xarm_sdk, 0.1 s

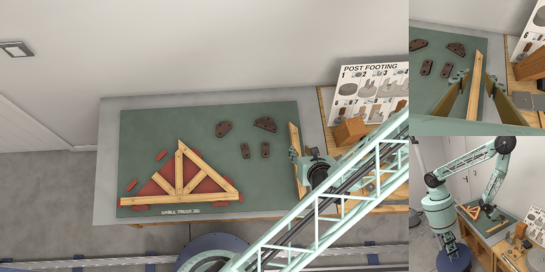R 498 -370 101, 59 -1 -81, -2 -100 0, 47. Base. Camera 137 -9 1408, 33 1 -94, -7 -100 -4
arm.set_servo_cartesian([497.6, -369.5, 101.0, -179.8, -35.8, -1.1])
arm.set_gripper_position(228)
base.move(0.0, 0.0, 0.0)

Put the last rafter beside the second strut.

arm.set_servo_cartesian([501.4, -371.1, 77.0, -180.0, -36.3, -1.4])
